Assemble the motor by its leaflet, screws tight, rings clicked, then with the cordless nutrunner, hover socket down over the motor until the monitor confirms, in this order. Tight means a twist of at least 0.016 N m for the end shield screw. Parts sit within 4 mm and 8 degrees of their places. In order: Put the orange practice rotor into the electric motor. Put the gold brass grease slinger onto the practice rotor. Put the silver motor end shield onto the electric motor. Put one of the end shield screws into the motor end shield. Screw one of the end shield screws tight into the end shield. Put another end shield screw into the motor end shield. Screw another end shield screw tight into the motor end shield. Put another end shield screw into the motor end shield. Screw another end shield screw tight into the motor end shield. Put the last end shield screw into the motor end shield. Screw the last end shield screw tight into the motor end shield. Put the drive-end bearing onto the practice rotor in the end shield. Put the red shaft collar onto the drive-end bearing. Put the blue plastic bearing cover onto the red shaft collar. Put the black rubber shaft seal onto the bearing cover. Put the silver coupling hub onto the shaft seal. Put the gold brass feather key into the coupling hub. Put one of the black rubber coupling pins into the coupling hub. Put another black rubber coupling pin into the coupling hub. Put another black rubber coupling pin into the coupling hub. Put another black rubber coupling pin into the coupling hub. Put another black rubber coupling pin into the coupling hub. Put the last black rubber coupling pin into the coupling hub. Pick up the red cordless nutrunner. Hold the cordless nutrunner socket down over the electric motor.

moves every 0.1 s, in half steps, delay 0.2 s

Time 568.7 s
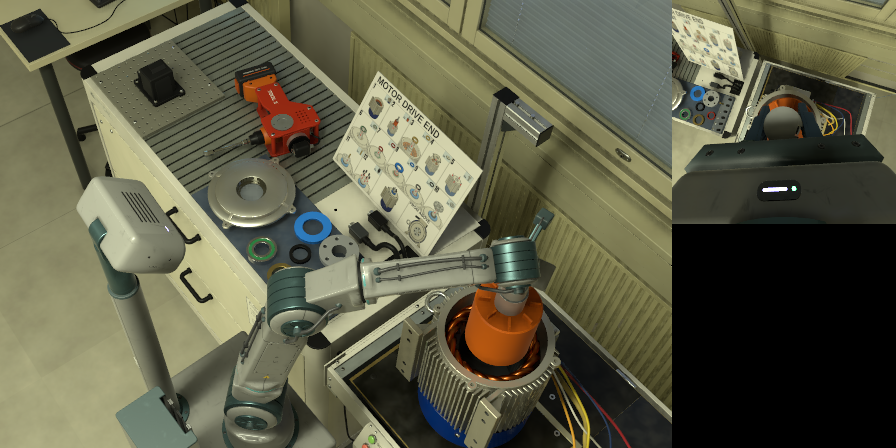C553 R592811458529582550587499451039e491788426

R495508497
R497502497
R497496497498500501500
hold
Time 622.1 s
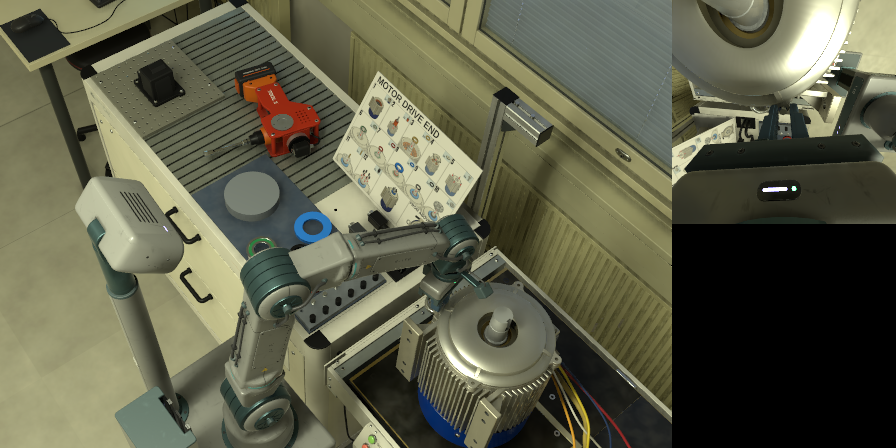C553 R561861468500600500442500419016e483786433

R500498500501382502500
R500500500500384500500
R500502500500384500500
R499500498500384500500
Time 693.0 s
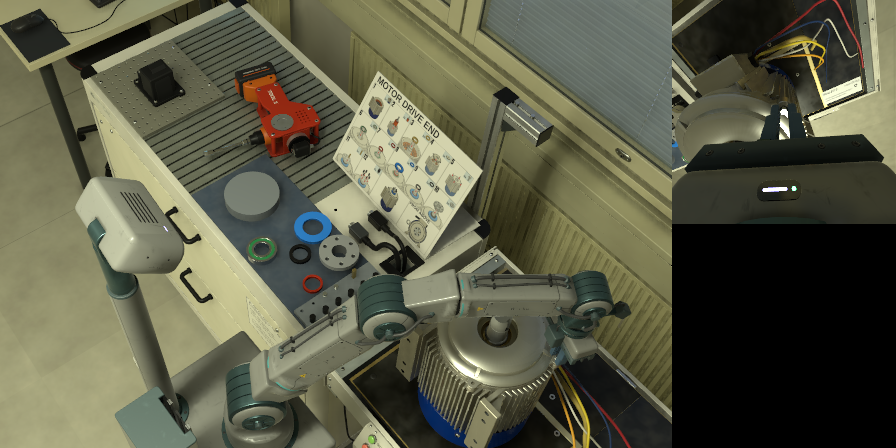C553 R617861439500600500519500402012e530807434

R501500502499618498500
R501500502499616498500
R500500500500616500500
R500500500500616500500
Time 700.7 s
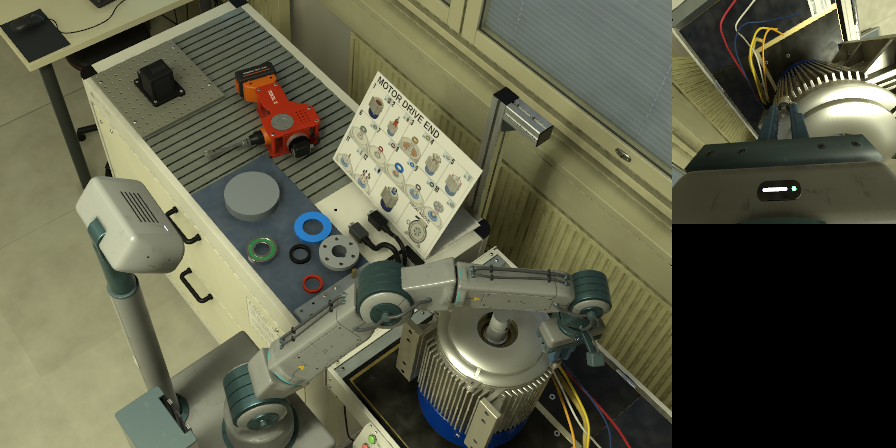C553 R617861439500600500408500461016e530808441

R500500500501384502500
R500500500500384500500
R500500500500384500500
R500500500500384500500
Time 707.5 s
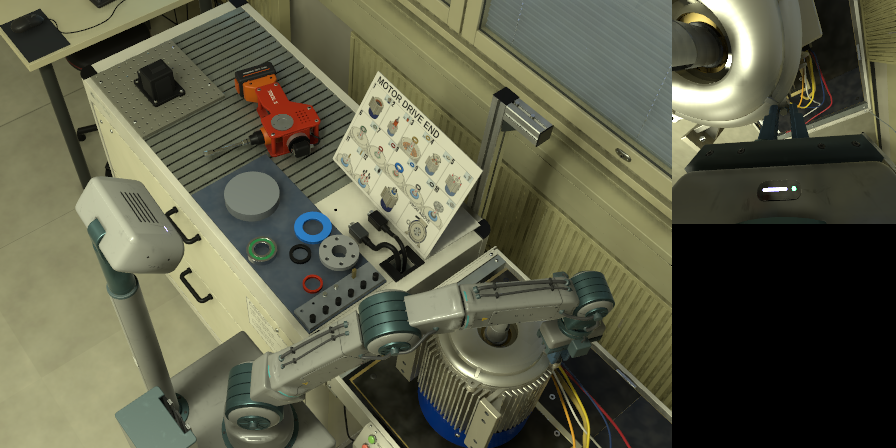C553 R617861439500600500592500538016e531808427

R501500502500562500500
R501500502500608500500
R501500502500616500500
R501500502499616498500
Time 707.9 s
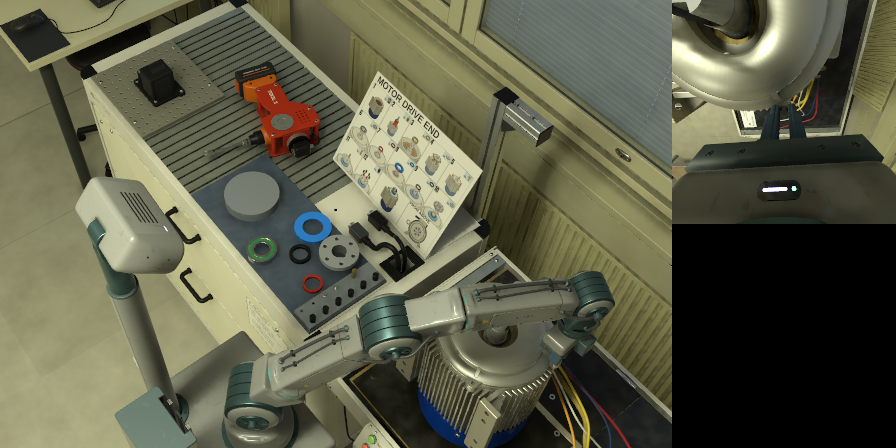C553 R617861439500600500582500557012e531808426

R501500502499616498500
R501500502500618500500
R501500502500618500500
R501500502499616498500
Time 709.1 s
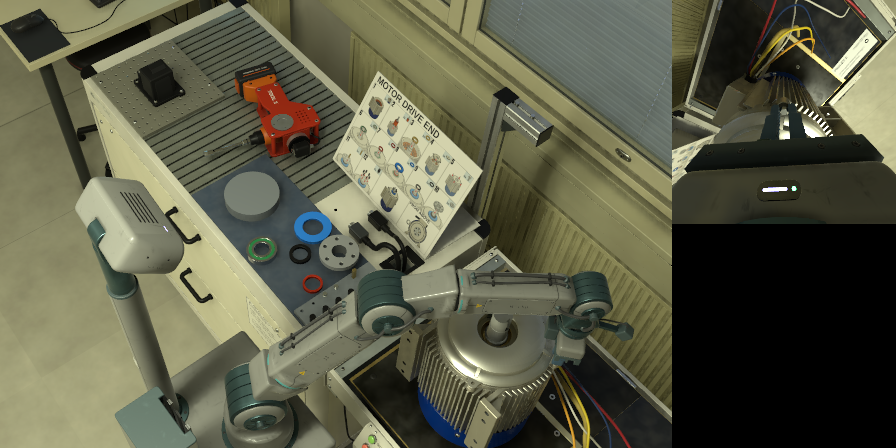C553 R617862439500600500467500405012e530808437

R501500502499616498500
R501500502499616498500
R500500500500616500500
R500500500500616500500
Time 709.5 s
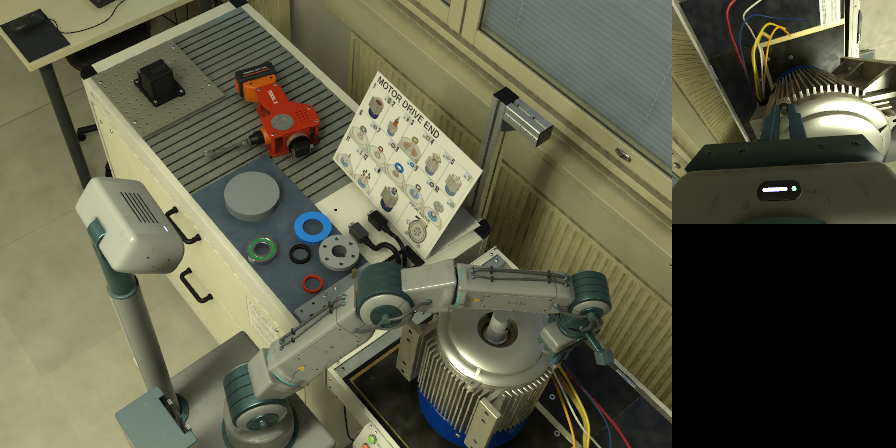C553 R617862439500600500408500461012e530808442

R500500500499618498500
R501500502499618498500
R501500502499608498500
R501500502500570500500
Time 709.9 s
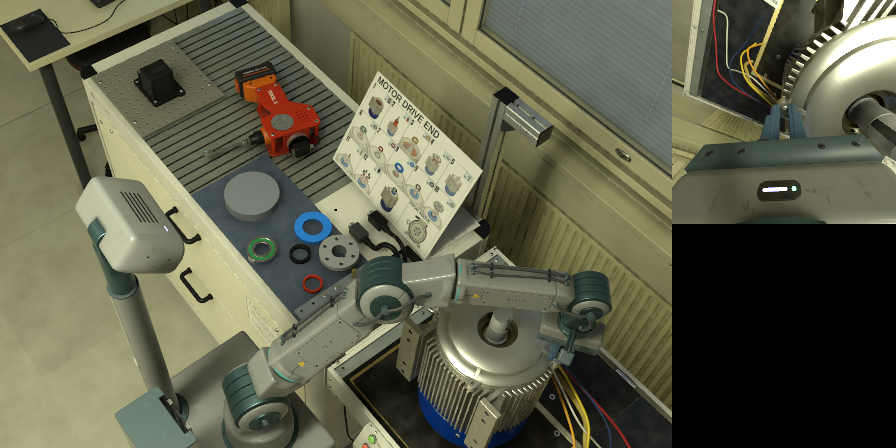C553 R617862439500600500410500543012e530810445

hold
hold
hold
R501500502500454500510
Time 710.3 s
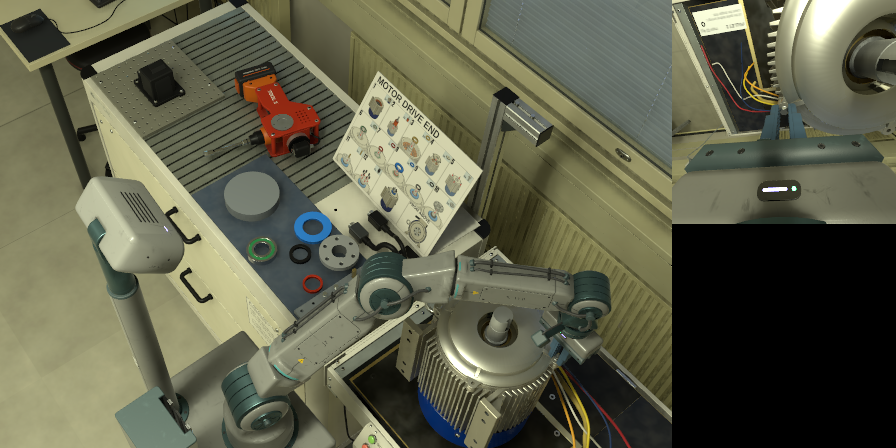C553 R617862439500600500443500582012e531811448

R501500502500406500504
R500500500500384500500
R496502499500382500500
R497500497501382502500
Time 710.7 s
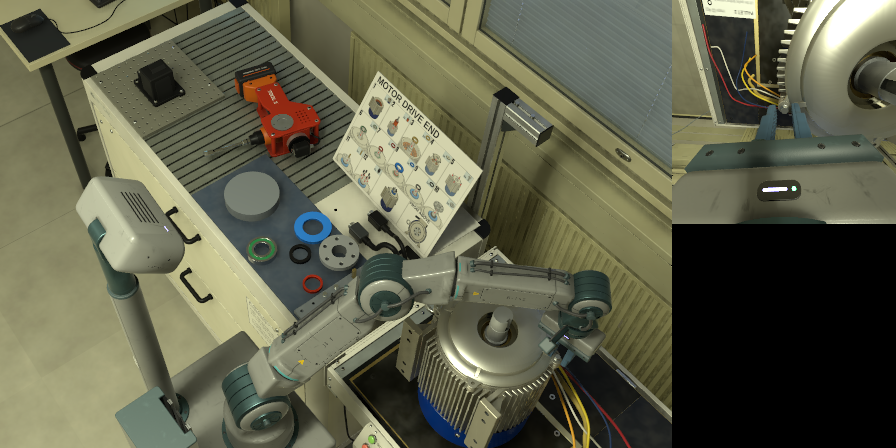C553 R618861439500600500421500561019e530810447

R497502497501382502500
R499502496501384502500
R499500498500384500500
R500500500500384500500
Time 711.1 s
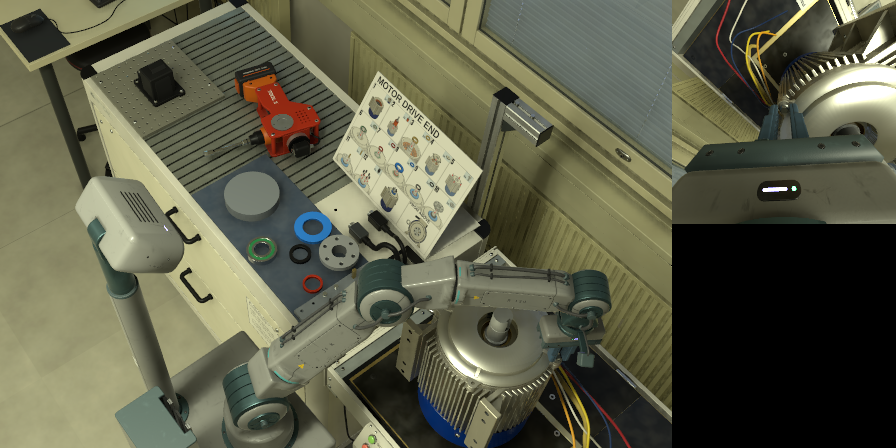C553 R617862440500600500402500481016e530809442

R500500500498382501500
R500500500498382501500
R500500500501384502500
R500500500501384502500
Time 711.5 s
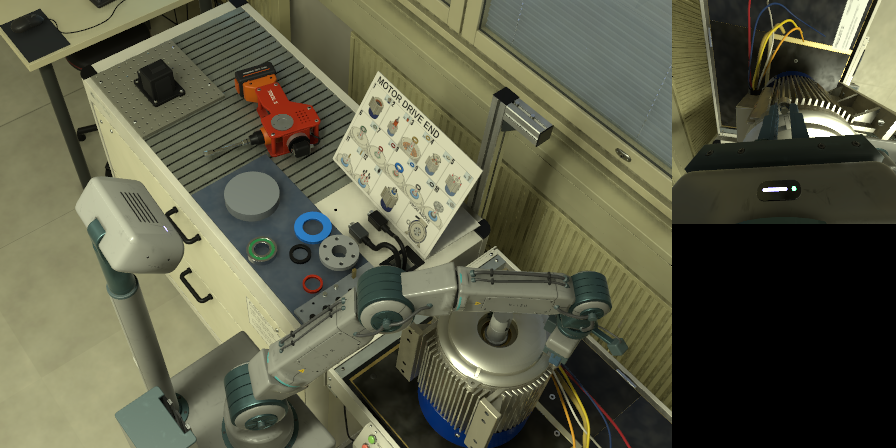C553 R617862439500600500448500414016e530808438

R500500500501384502500
R500500500500384500500
R498500499500384500500
R497502497500384500500
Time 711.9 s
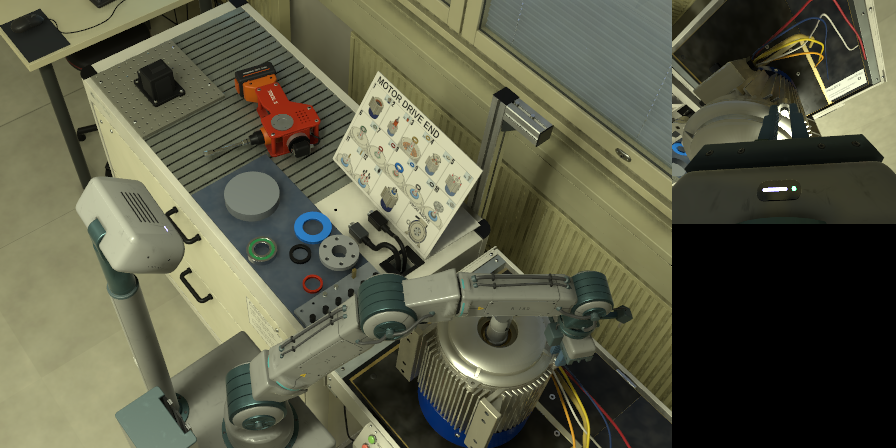C553 R617862439500600500529500404016e530808434

R499500498500384500500
R500500500500384500500
R500500500498382501500
R498500501498382501500
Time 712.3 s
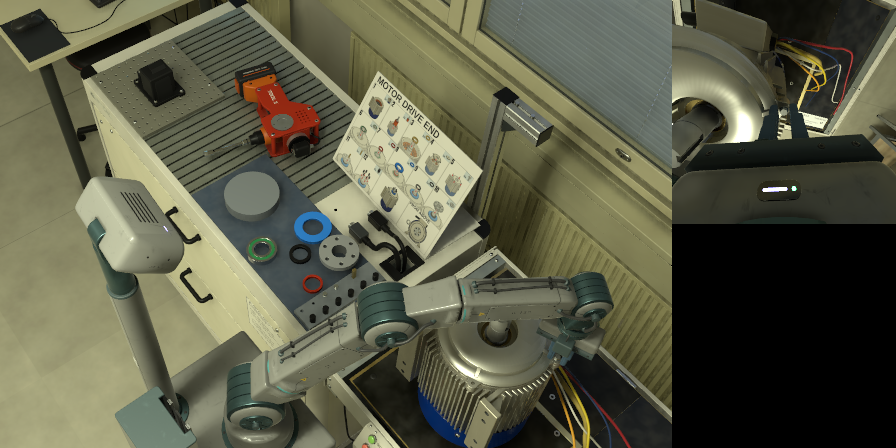C553 R617862439500600500590500457016e530807431

R500502500501384502500
R500500500501384502500
R500500500500398500484
R500500500499476498500
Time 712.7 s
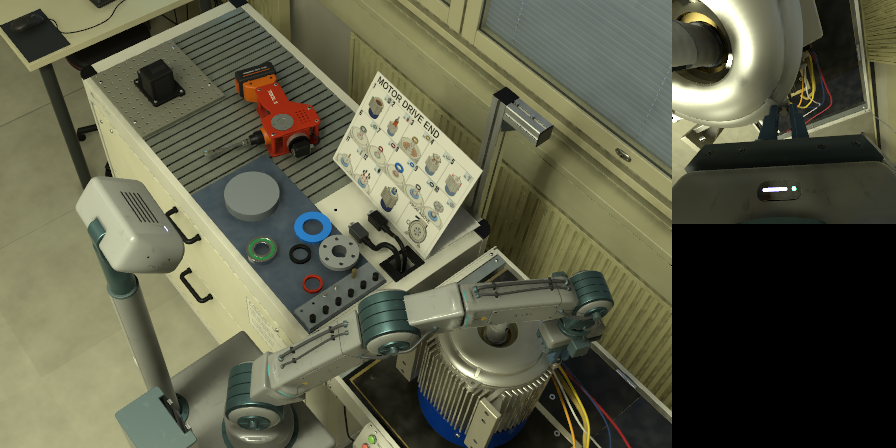C553 R617862439500600500592500539016e531808427

R501500502500562500500
R500500500500608500500
R501500502500616500500
R500500500499618498500
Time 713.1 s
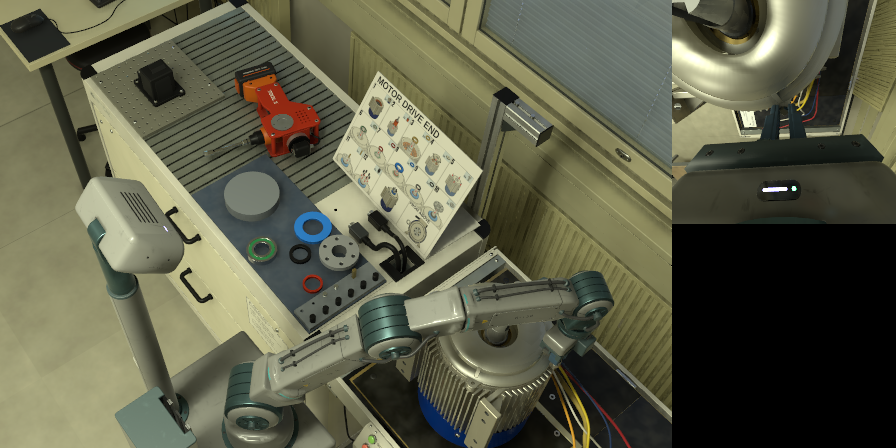C553 R617862439500600500582501557012e531808426

R501500502499616498500
R501500502499616498500
R501500502500616500500
R501500502500618500500
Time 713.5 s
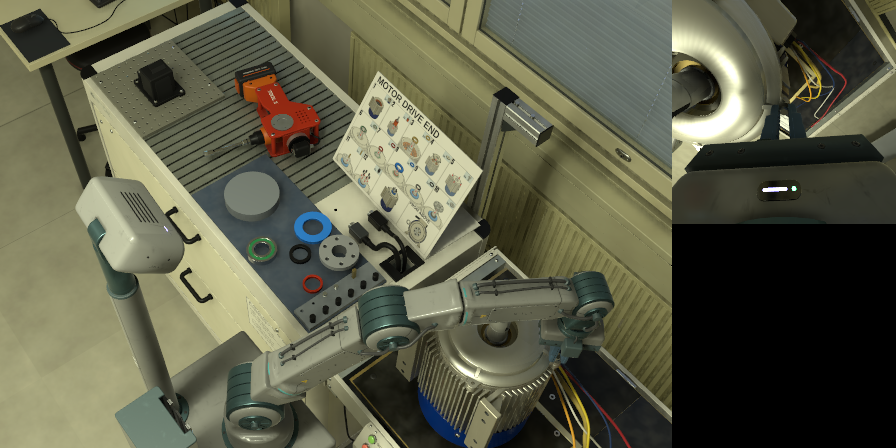C553 R617862439500600500597500477012e530808430

R501500502499616498500
R501500502499616498500
R501500502499616498500
R501500502500618500500
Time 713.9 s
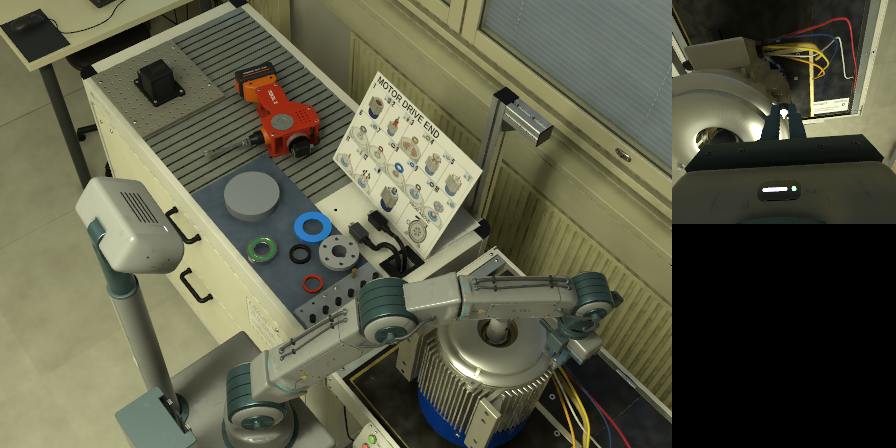C553 R617862439500600500548500412012e530808434

R501500502499616498500
R501500502499616498500
R501500502499616498500
R501500502500618500500
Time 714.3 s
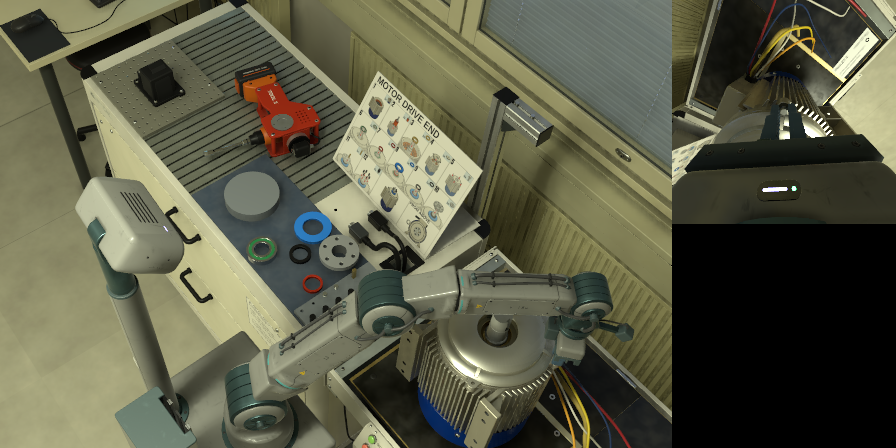C553 R617862439500600500467500406012e530808437

R501500502500616500500
R501500502500616500500
R501500502499616498500
R501500502499616498500
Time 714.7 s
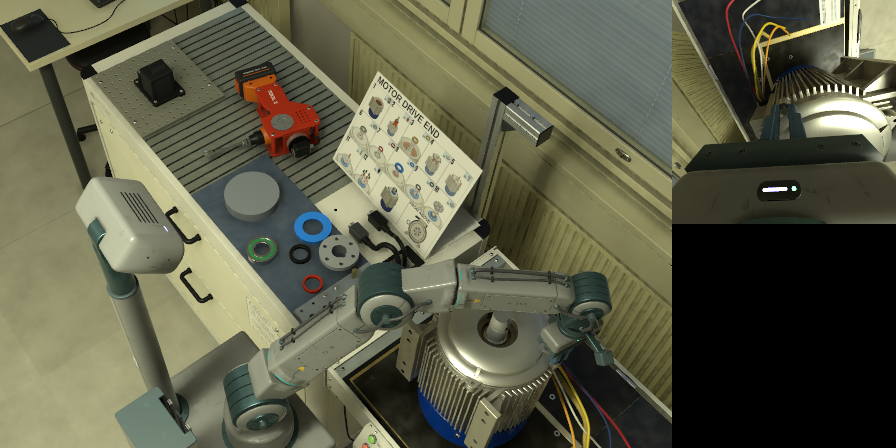C553 R617862439500600500408500461012e530808441

R501500502499618498500
R501500502499618498500
R501500502499610498500
R501500502500570500500
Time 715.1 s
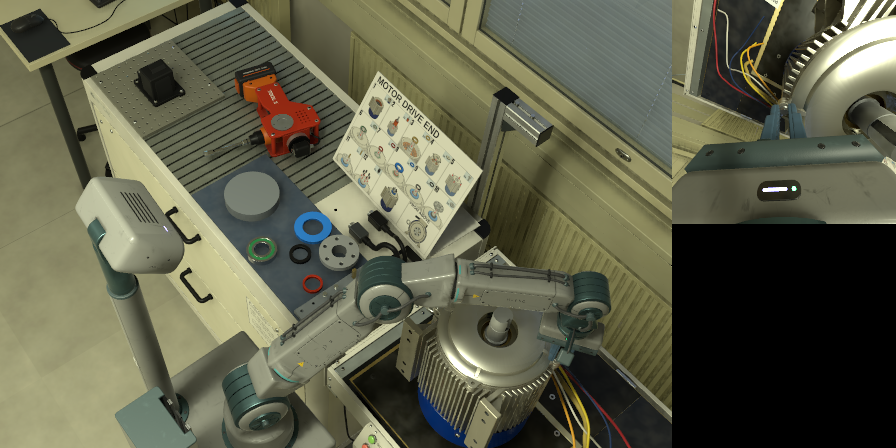C553 R617862439500600500409500543012e530810445

hold
R501500502500504500500
hold
hold
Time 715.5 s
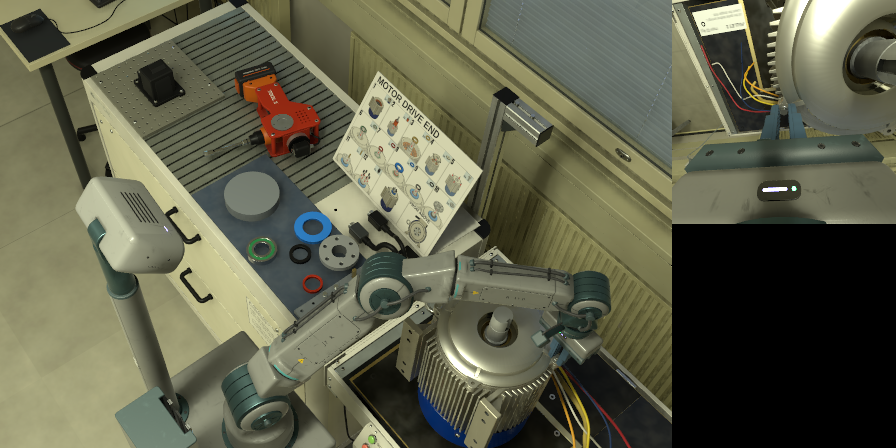C553 R617862439500600500443500582012e531811448

R501500502500452500510
R501500502500406500504
R501500502500384500500
R496502499501382502500
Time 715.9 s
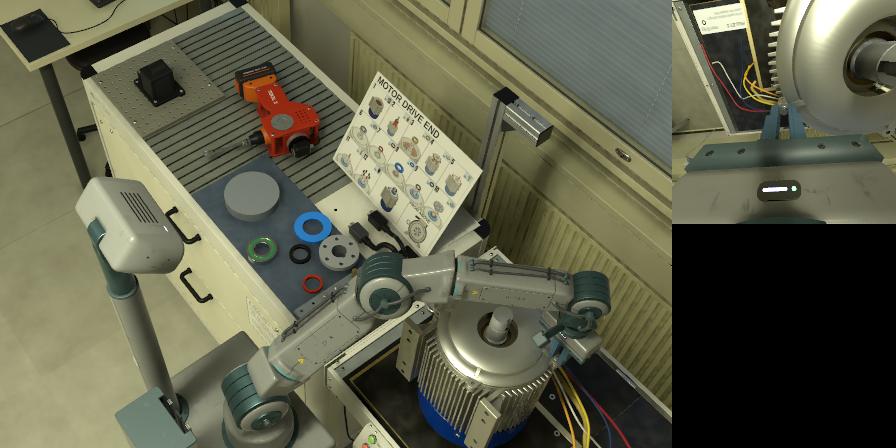C553 R617862439500600500435500576012e530811448

R497502497501380502500
R497504495501380502500
R497504497499382502500
R499502498499382502500
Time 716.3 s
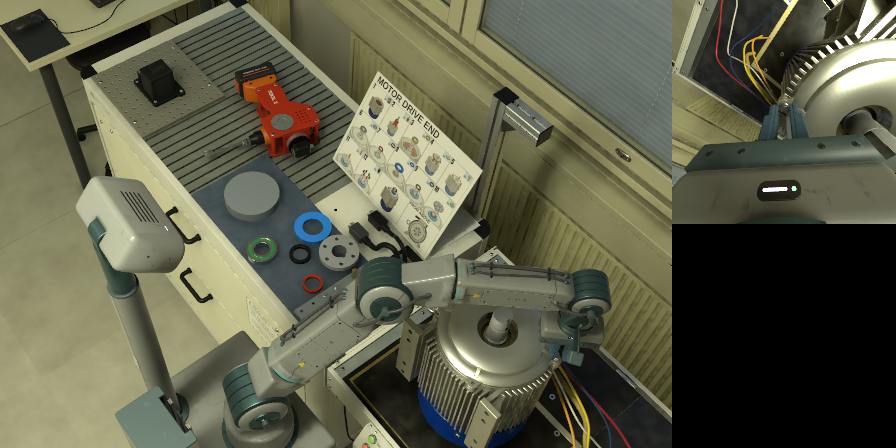C553 R618861440501600500400501503015e530809444

R501500498501384502500
R499498498500384500500
R500500500500384500500
R499500502501382502500
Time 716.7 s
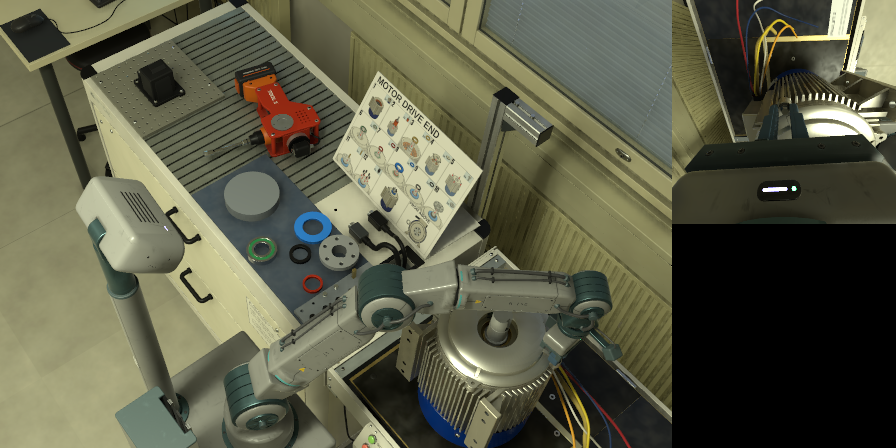C553 R617862439500600500432500427016e530808439

R500500500501384502500
R499500498500384500500
R498500499500384500500
R496502499501382502500
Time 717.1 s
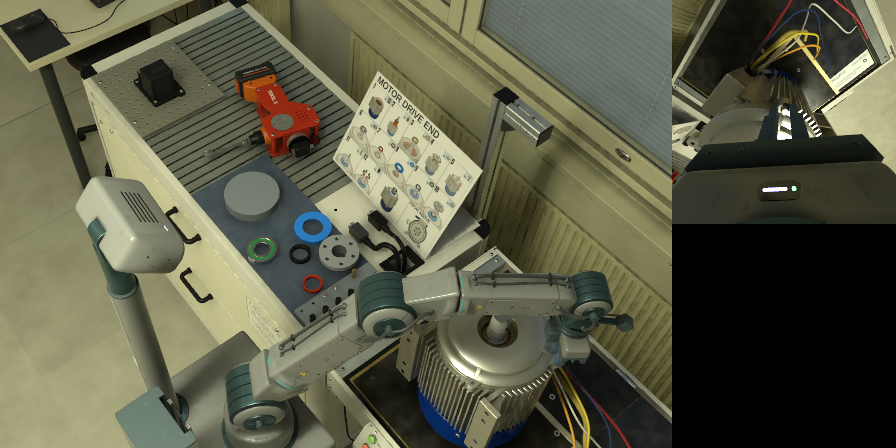C553 R618862439500600500508500400016e530808435

R498502499499382502500
R499502498498384501500
R499500498500384500500
R498502499501384502500
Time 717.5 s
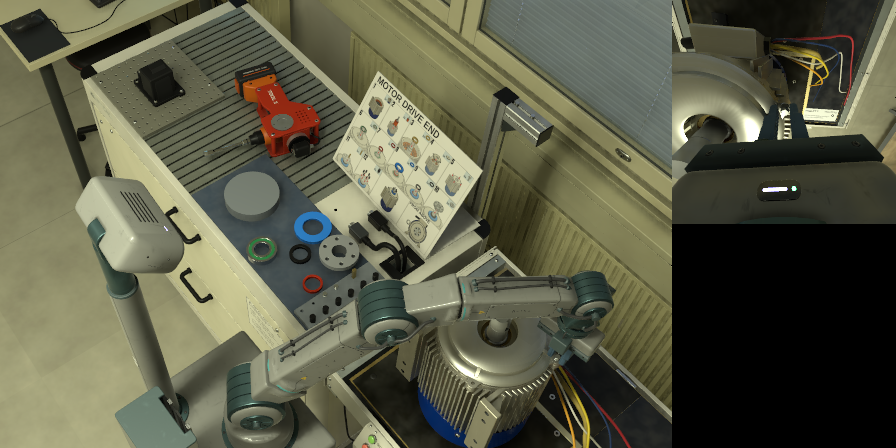C553 R617862439500600500580500440016e530808432

R499502498501384502500
R499504498500384500500
R500502500499382498500
R500498500500398500484
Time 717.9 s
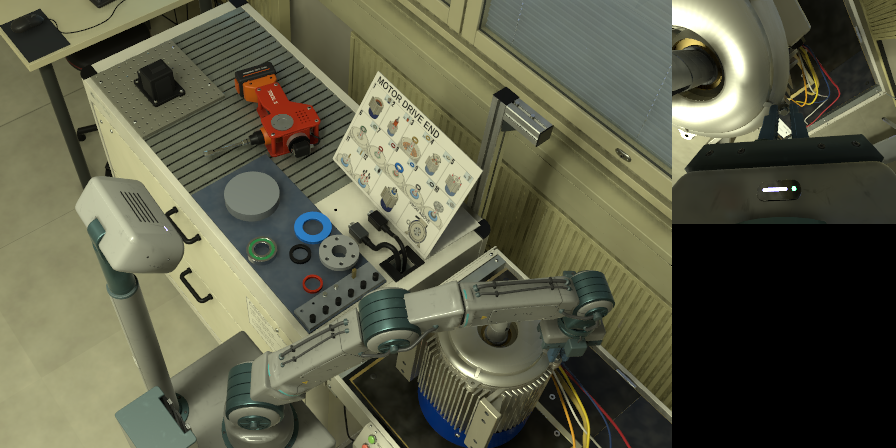C553 R617862439499600500598501518016e531808428

R500498500500476500500
R502500499500562500500
R500502500499608498500
R500502500500616500500
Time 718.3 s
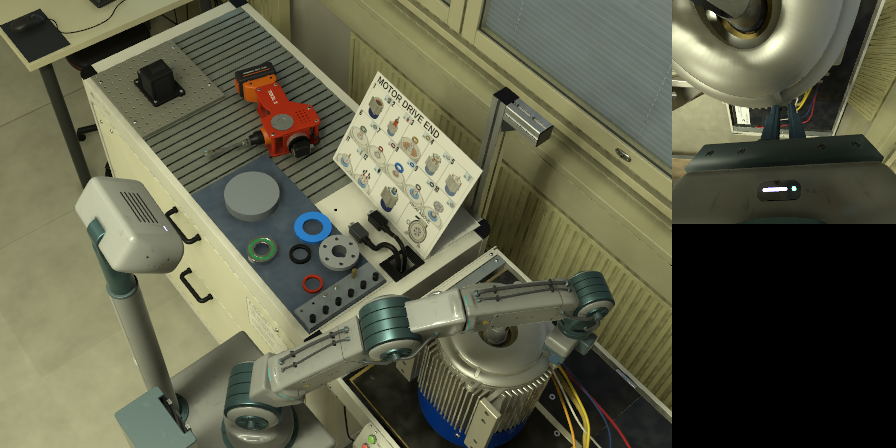C553 R617862439500600500571500570010e531808425

R500502500500618500500
R500502500500618500500
R500502500500616500500
R500502500500616500500
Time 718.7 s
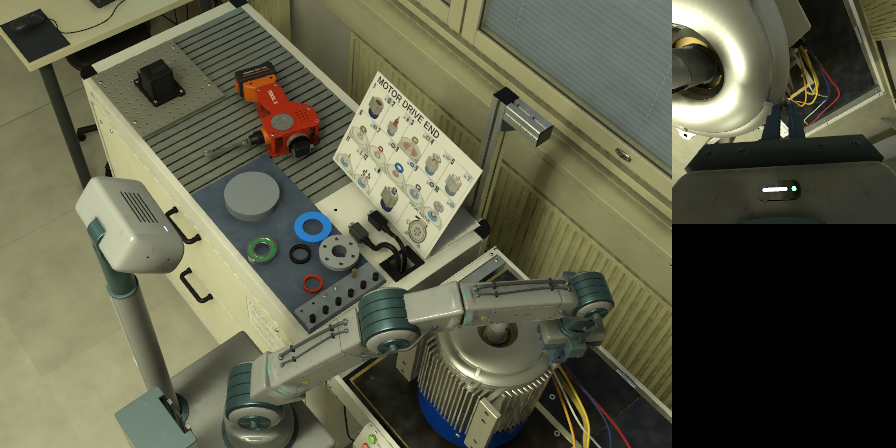C553 R617862439500600500600500498010e531808429

R500502500498616501500
R500502500500616500500
R500502500500616500500
R500502500500618500500
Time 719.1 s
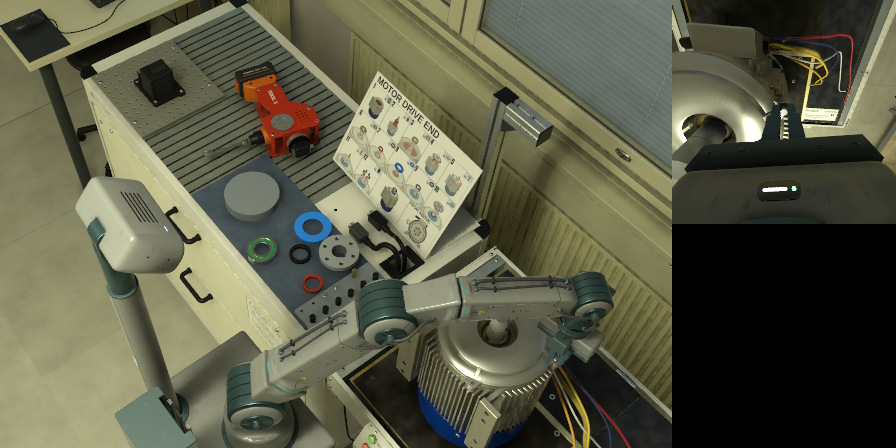C553 R617862439500600500565500424010e530807433

R500502500500618500500
R501502502500616500500
R501502502500616500500
R501502502499616498500
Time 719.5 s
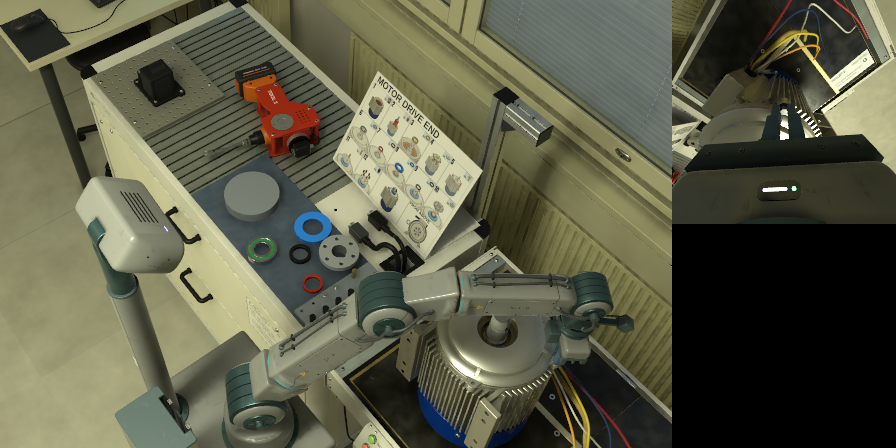C553 R617862439500600501487501401010e530808436

R501502502499616498500
R501502502500616500500
R501502502500618500500
R501502502499618498500
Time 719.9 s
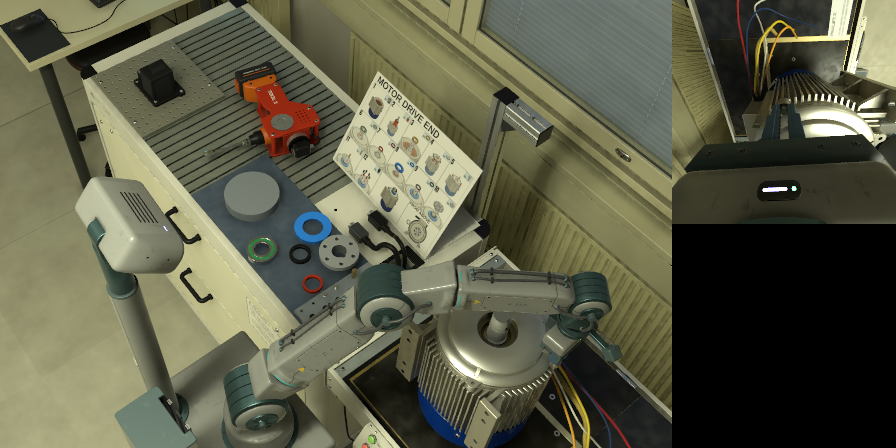C553 R617862439501600500418501443010e530808440

R501502502499616498500
R501502502499616498500
R501502502500616500500
R501502502500608500500
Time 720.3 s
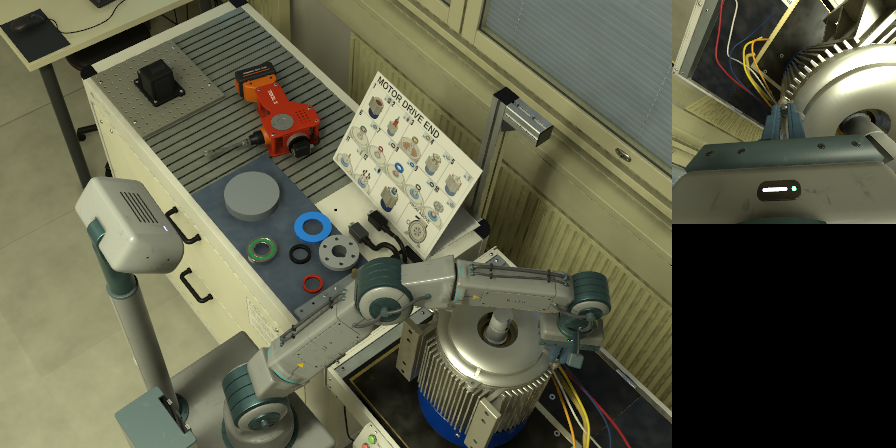C553 R617862439500600500403500523010e530809444

R501502502500570500500
R501502502499528498500
hold
hold
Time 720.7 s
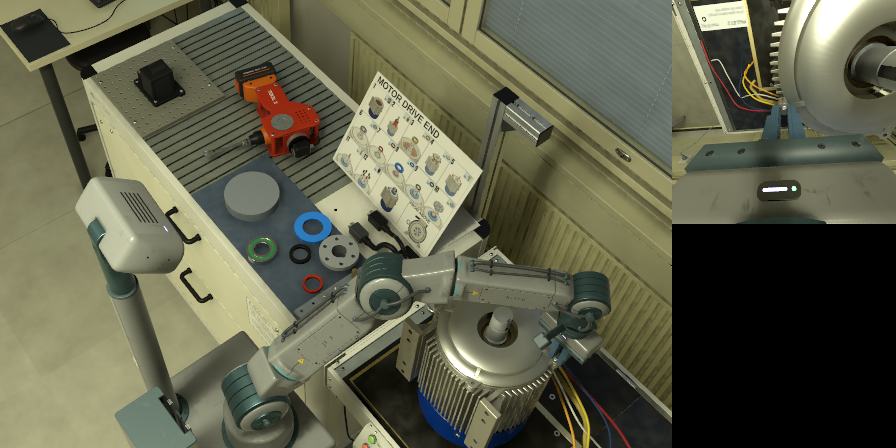C553 R617862439500600500441500581010e531811448

R501502502500452500510
R501502502501406502506
R497502503501384502500
R495502497501382502500
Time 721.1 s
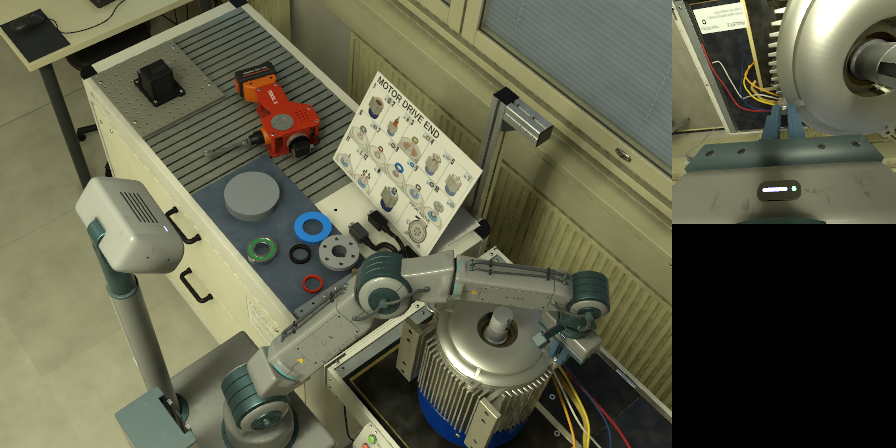C553 R618862439501600500434501575018e530810448

R495502497499382502500
R497504495499382502500
R499506496499380502500
R499504496501380502500
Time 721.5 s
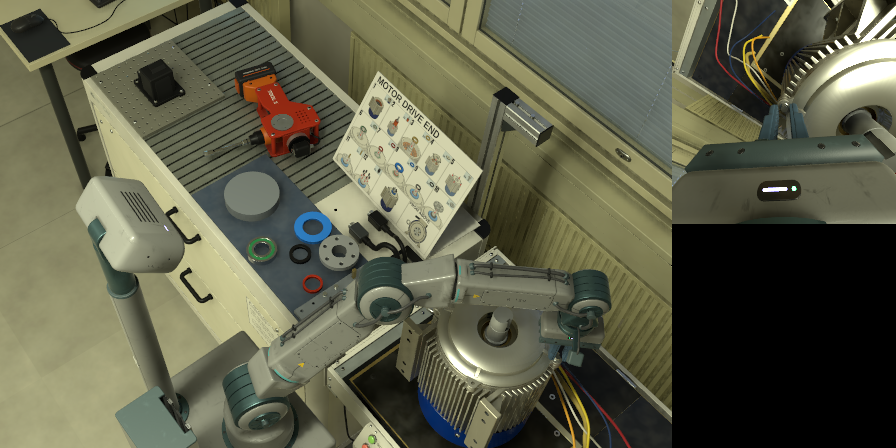C553 R618861440501600500400501503015e530809444

R501502496500382500500
R499498498500384500500
R498500501500384500500
R501500502500382500500
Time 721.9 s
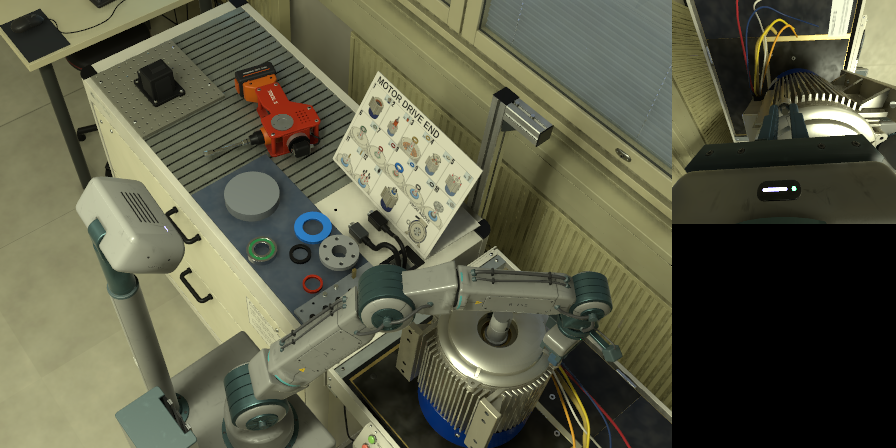C553 R617862439500600500431500427016e530808439

R500500500500382500500
R500498500499384502500
R495500497499384502500
R495502497501384502500
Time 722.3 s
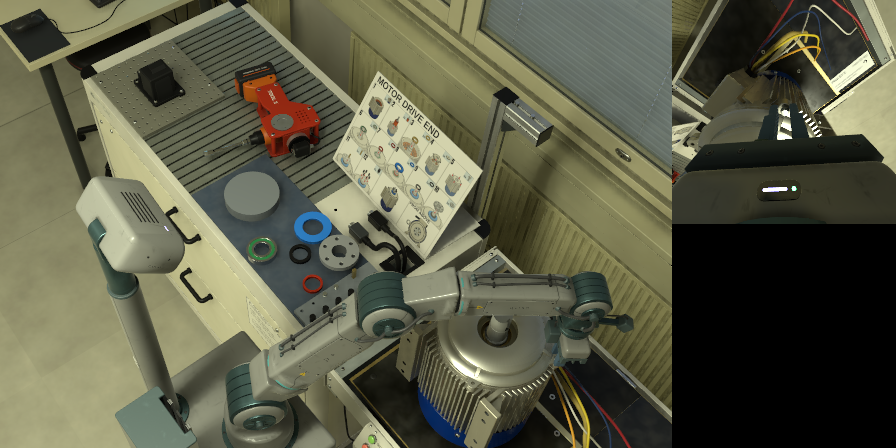C553 R618862439501600501509501400016e530807435

R495504497501384502500
R498504499500382500500
R499502498500382500500
R497502497498384501500
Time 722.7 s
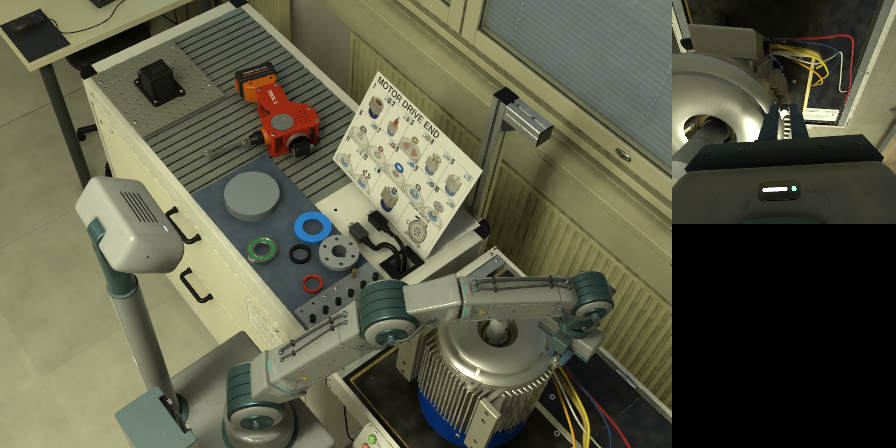C553 R617862439500600501579501439016e531808432

R497504497498384501500
R499504498498382501500
R499504498500382500500
R500500500500398500484
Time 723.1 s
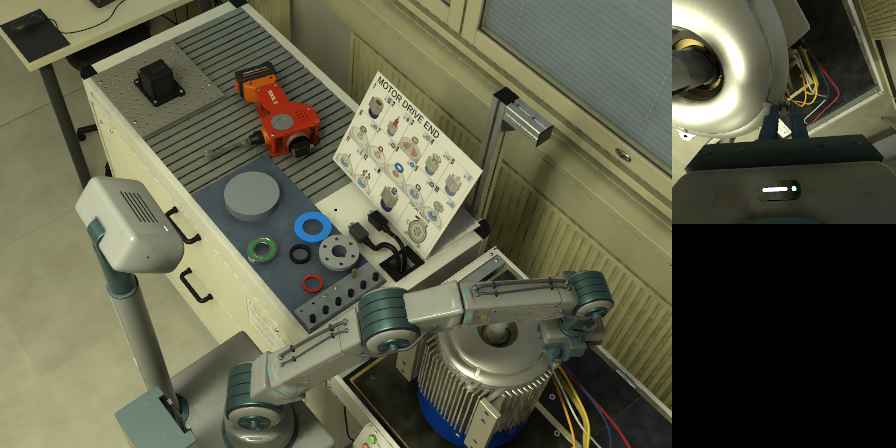C553 R617862439500600500598500518016e531808428

R500498500500478500500
R500498500500562500500
R500498500500608500500
R500498500500616500500
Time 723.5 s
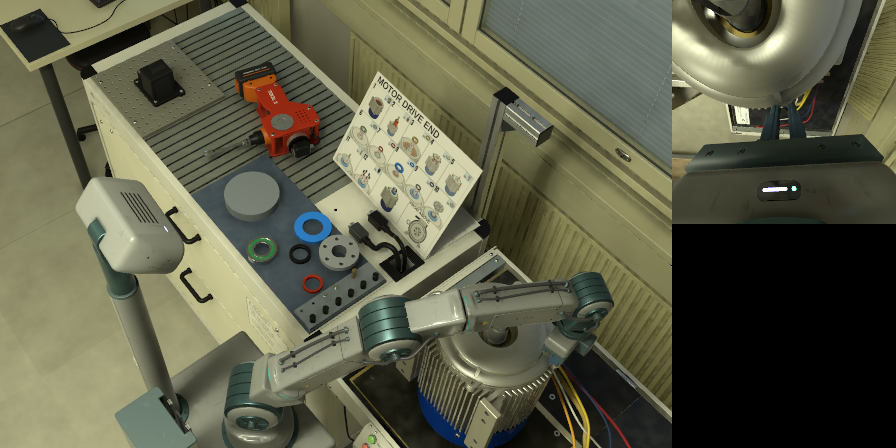C553 R617862439500600500572500570012e531808425

R501498502500616500500
R501498502499618498500
R501498502497618497500
R501498502497618497500
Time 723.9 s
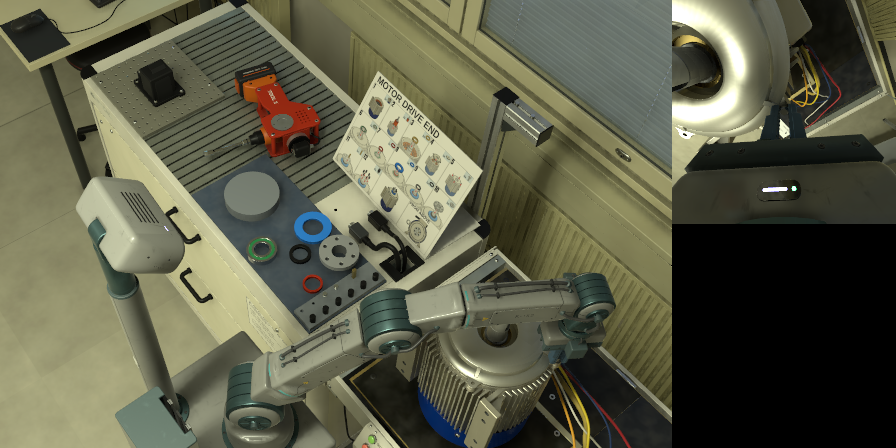C553 R617862439498600501600502499012e531808429

R501498502497618497500
R501498502499618498500
R502498501499618498500
R502500501499618496500
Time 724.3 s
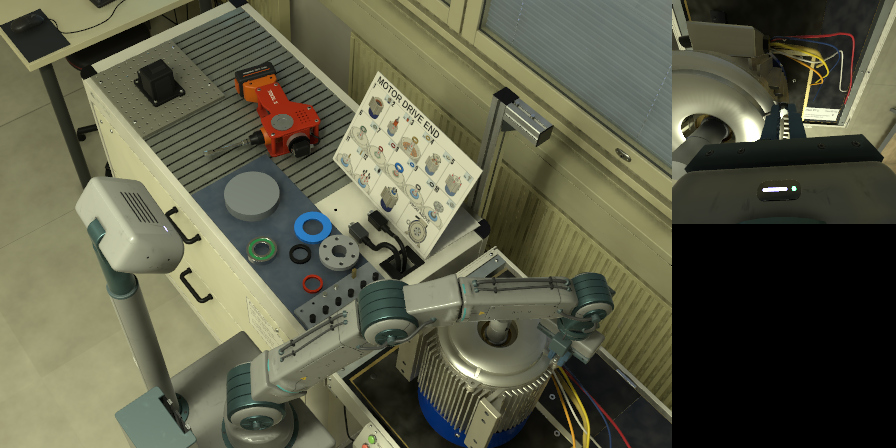C553 R617862439499600500565501424012e530808433

R502500501497618497500
R502500501497618497500
R502500501498616499500
R502498501499616498500
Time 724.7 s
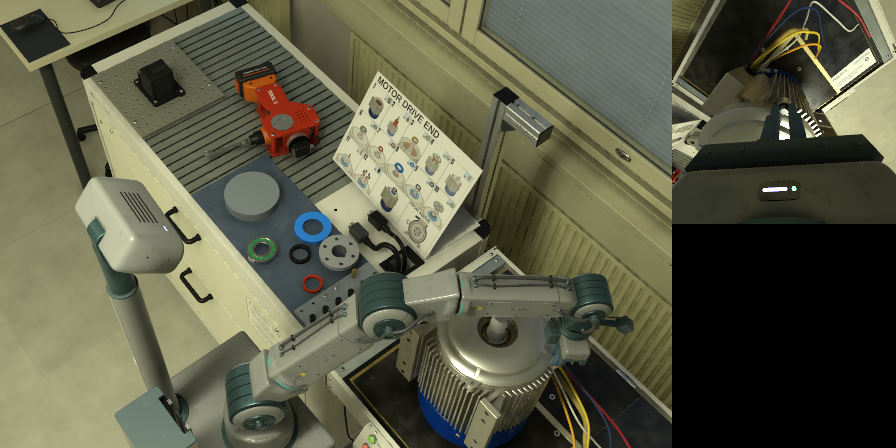C553 R617862439499600501487501401012e530808436

R502498501499616498500
R502498499498616499500
R500500500498616499500
R500500500499618498500
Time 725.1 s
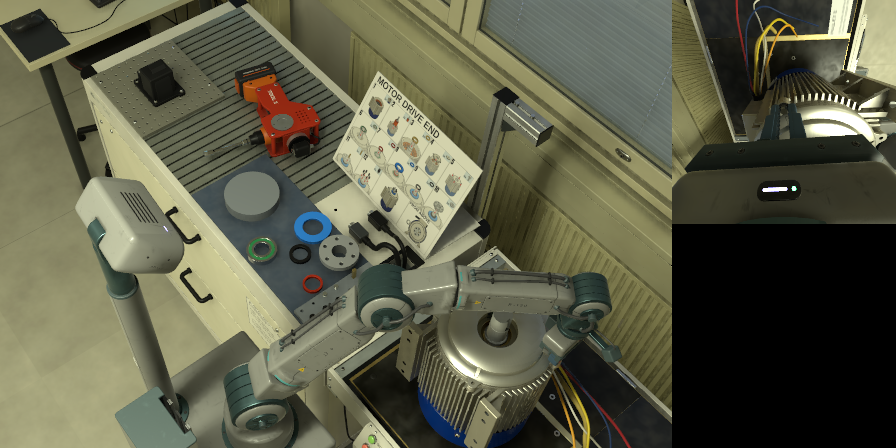C553 R617862439500600501418500443011e530808440

R500500500499618498500
R500500500500616500500
R500500500499616498500
R500500500499608498500
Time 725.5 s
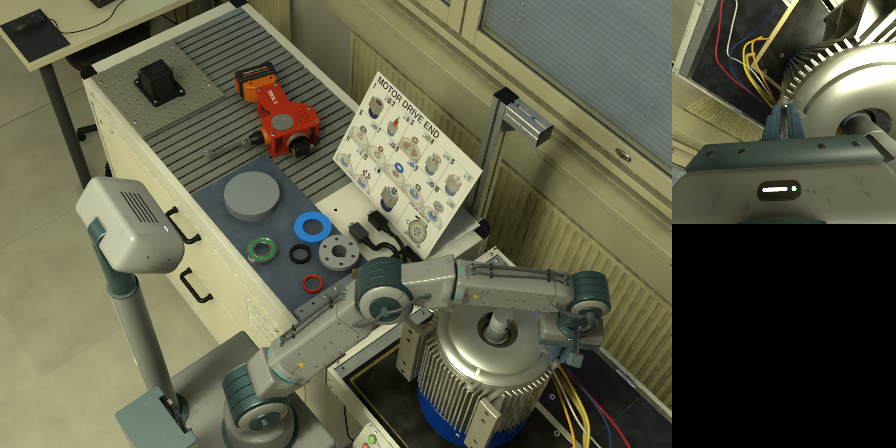C553 R617862439500600500403500523009e530809445

R498500501499570498500
R498500501500528500500
hold
hold
